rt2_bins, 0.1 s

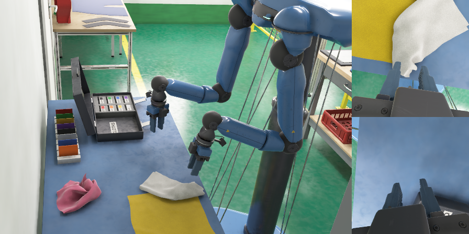R 432 -164 100, 0 0 -100, 87 50 0, 35. L 350 175 110, 23 2 -97, 2 -100 -2, 35. Base. Camera 792 1426 1102, -23 -83 -50, -97 23 8

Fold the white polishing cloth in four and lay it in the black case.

0 128 130 128 128 128 119 161 133 127 129 128 130 113 159 128 128 128
